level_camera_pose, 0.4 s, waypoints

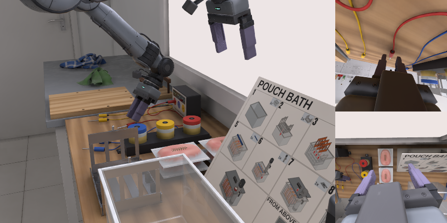R 157 146 809, 24 96 14, 50 0 -87, 94. L -131 438 1132, -51 79 -35, 57 0 -82, 28. Base. Camera 1274, -1 35 94, 100 2 0
R539537452524596514550500413094 L467609533449579465557500418028 B500500500

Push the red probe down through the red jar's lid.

L466614532450579465557500418028
